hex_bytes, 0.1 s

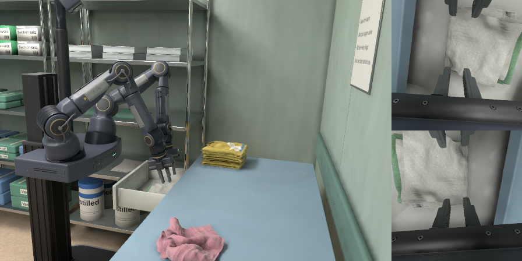R -121 597 1435, 25 96 11, 97 -24 -10, 22. L -105 600 1538, 21 95 -23, -96 24 11, 22. Base. Camera 1409, 1 24 97, 100 -3 0

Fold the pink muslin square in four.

81C7BF79480D80782ECCF80B82C7967E57FE824CDA800800800
